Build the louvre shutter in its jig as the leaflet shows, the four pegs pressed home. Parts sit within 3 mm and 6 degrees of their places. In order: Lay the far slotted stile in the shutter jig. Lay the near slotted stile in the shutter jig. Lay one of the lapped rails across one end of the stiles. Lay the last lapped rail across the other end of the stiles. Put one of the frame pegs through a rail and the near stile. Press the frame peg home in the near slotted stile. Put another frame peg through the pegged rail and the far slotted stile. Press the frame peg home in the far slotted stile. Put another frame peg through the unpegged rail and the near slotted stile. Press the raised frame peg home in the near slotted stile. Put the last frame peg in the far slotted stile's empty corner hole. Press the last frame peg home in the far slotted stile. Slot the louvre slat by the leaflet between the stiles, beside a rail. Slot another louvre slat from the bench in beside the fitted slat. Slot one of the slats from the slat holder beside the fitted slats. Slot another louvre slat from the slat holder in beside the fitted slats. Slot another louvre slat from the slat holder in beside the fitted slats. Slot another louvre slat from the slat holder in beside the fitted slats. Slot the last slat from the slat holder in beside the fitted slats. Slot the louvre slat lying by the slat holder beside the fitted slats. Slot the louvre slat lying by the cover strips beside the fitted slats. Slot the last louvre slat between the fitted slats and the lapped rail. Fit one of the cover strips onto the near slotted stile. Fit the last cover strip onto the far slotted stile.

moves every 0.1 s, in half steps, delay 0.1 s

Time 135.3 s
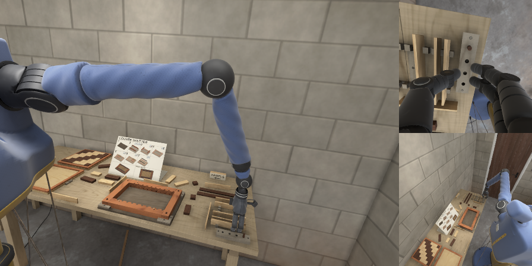C518 R569681440499600499491499400018t500479677i515519678m485519678e513504403

R540508488500492498500e505534529
R515502494e505526521
hold
R496496499
hold
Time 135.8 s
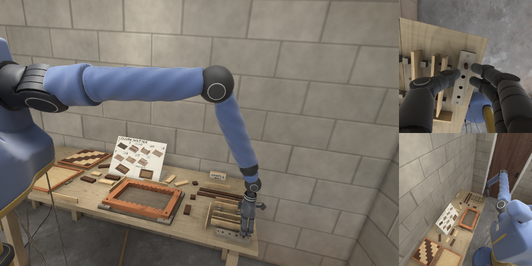C518 R575683438500600499494499400018t500479677i515519678m485519678e513506405

hold
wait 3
R496500499
R496506499
R498508500
R498508500
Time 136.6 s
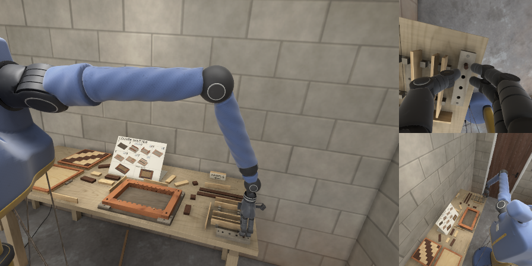C518 R575684438500600499494499400018t500479677i515519678m485519678e513507406

R498506500
R498506500
R498506498
R498506498
R498506498
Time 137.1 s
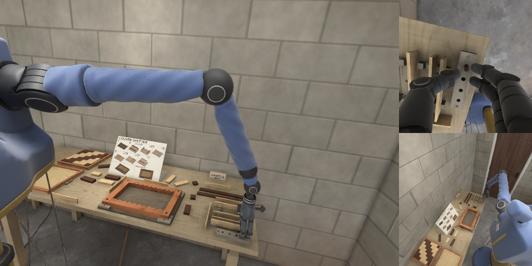C518 R575687438500600499494499400018t500479677i515519678m485519678e513509408

R498506500
R496506499
R496508499
R496508499
R498506500
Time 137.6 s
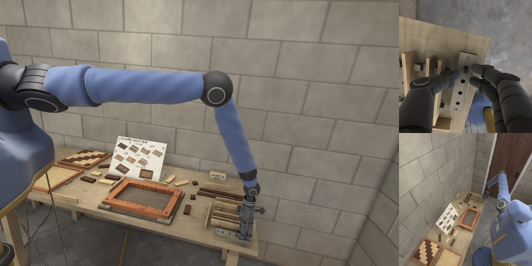C518 R575690438500600499494499400018t500479677i515519678m485519678e514511410

hold
R498496500
Rm500501501
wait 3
Rm500501500
Rt500506500i500495500m500495500
hold
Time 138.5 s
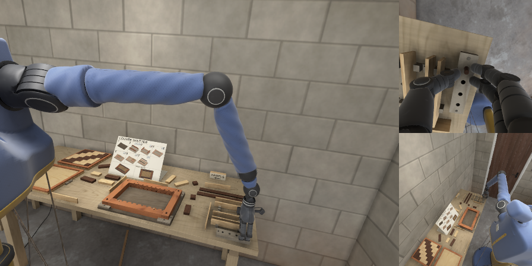C518 R575690438500600499494499400018t500479677i515519678m485519678e514511410

Rt500506500i500495500m500495500
Rt500501499i500495500m500495500
Rt500500499i500495500m500495500
Ri500495500m500495500
Ri500495500m500495500
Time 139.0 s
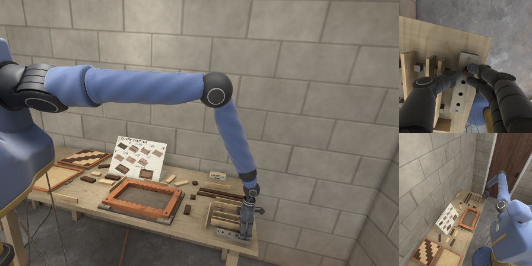C518 R575690438500600499494499400007t500482677i515512678m485511678e514511410

Rt500504499i500498499m500498499
Rt500506498i500497498m500498498
hold
hold
Rt500505498
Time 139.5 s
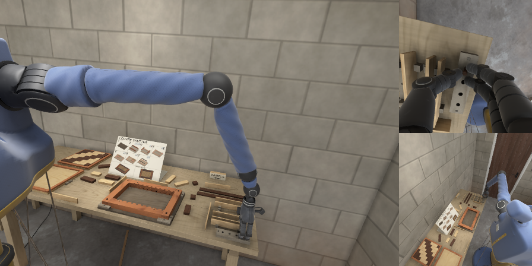C518 R575690438500600499494499400004t500483677i515510678m485507676e514511410

hold
hold
Ri500497499
Rt500503499i500496499m500499500
Rt500504499i500495498m500498500
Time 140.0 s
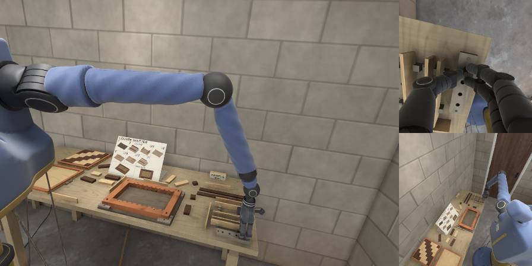C518 R575690438500600499494499400001t500485676i515510678m485507676e514511410

Rt500505499i500494498
Rt500506498i500493497m500497499
Rt500506498i500492497m500497499
Rt500507498i500491497m500497499
Rt500507497i500490496m500497499
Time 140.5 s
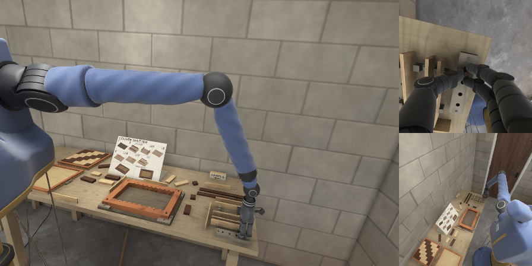C518 R575690438500600499494499400000t500487675i515510678m485504676e514511410

R498494500t500508497i500489496m500497499
R498486500m500497499
R496478499i500488495
R496472499
R491470503
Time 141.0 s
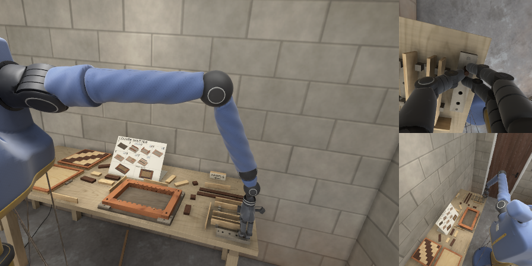C518 R575687438500600499494499400000t500488675i515510678m485502675e513508408

R467468513498500502500
R438466530
R414466543e497480483
R403466549500500500500e497484481
R399470550500500500500e498488489
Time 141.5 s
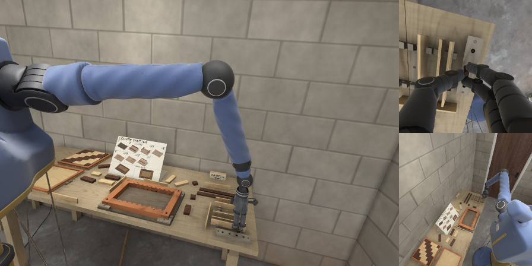C518 R561679445500600498494498400000t500488675i515510678m485502675e512500401

R399476550e498494498
R398482552500500500500e501504506
R398484554e502508511
R398484552e502508511
R396486552498500500500e504514515
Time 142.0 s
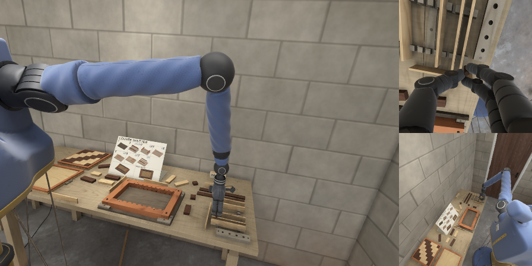C518 R535674459501600498494498400000t500488675i515510678m485502675e511498399

R397488550
R396488554
R396490554
R396492552
R397494550e506538535
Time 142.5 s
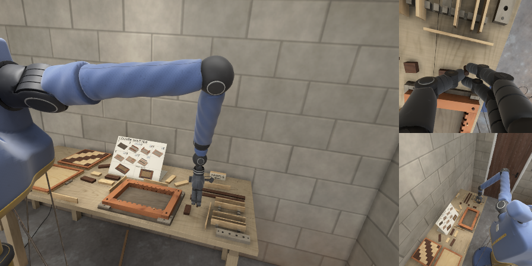C518 R508672473502600497494497400000t500488675i515510678m485502675e512502405

R396494552
R396492552
R396494552498500500500
R396494552
R396496552i500487494
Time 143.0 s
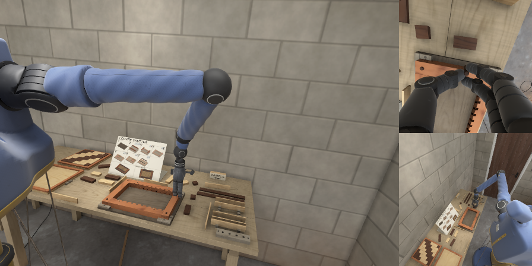C518 R480671487502600497494497400000t500488675i515510678m485502675e514512418

R396496552
R394496552
R397496550
R395498550498500498500
R397498550
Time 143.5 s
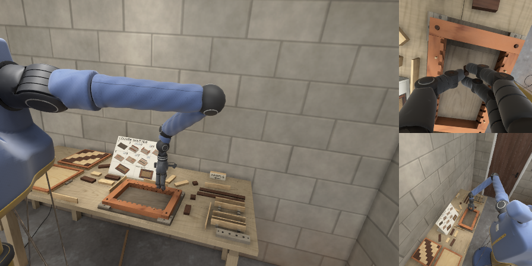C518 R453670501502600497494497400000t500488675i515510678m485502675e511528437

R397500550
R396500552e469558592
R397500550e462554595
R397502550
R395504550
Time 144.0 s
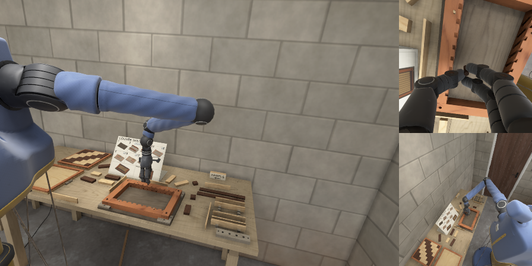C518 R426671515502600496494496400000t500488675i515510678m485502675e502544462

R397506550498500498500
R396508552
R397512550e434548593
R399514548e432534590
R414512541e440506583
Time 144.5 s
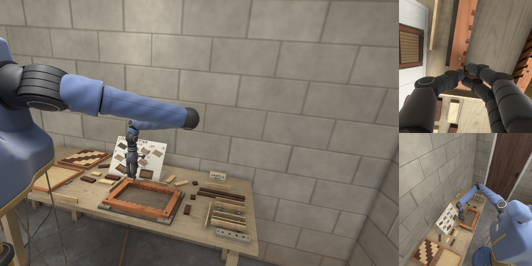C518 R399674529503600495494495400000t500488675i515510678m485502675e485557488

R434510530e450488569
R465504515e473484538
R488500502
hold
hold
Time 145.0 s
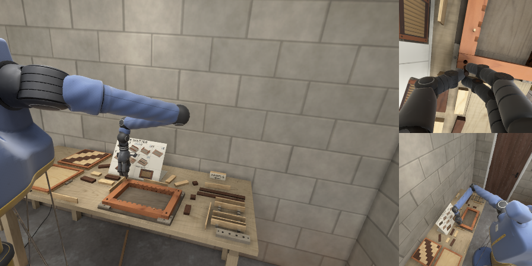C518 R388676534504600495494495400000t500488675i515510678m485502675e478555498

hold
hold
R498498498
R504500499499500504500
R509502497501500508500
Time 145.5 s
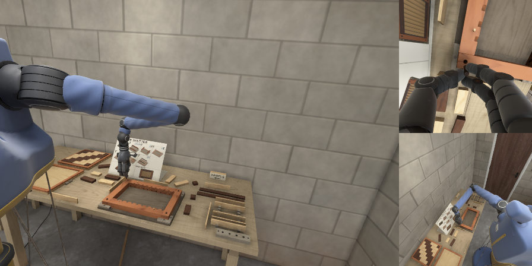C518 R388676534503600495494495400000t500488675i515510678m485502675e479555498

R511504498501500508500
R509504497501500508500
R508504499500500510500
R506504499499500508500
R502506498
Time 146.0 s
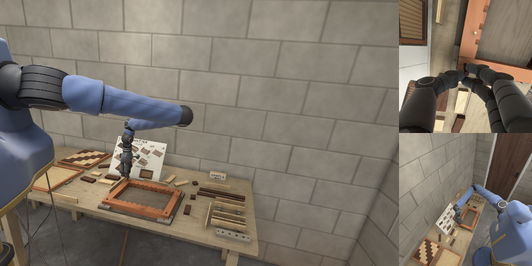C518 R391678535495600495495495400000t500488675i515510678m485502675e484554492

R499508496500500502500
R497508495
R498508498t500506498i500486494
R498508500
R498508500
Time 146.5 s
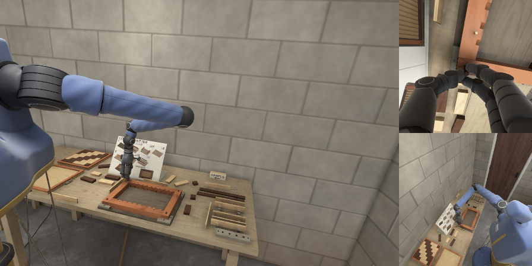C518 R391681535494600494495494400000t500488676i515509678m485502675e484556491

R498506498
R498504498
hold
hold
hold
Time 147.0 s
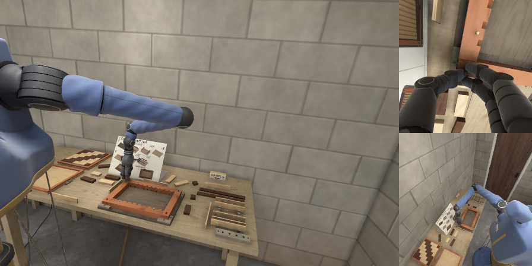C518 R391683535494600494495494400000t500487676i515509678m485502675e483556491

R498498498t500504499i500493497m500499500
Rt500501500i500499500m500499500
Rt500499500i500501500m500501500
Rt500497500i500502500m500503500
Rt500496500i500503500m500505500
Rt500494500i500506500m500510501
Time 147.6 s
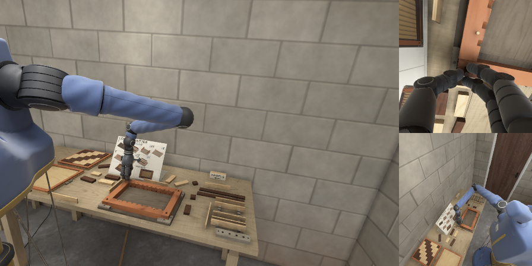C518 R391683535494600494495494400001t500484676i515512678m485504675e483556491

Rt500496500m500511502
Rt500499500m500510502
hold
hold
Rm500502501
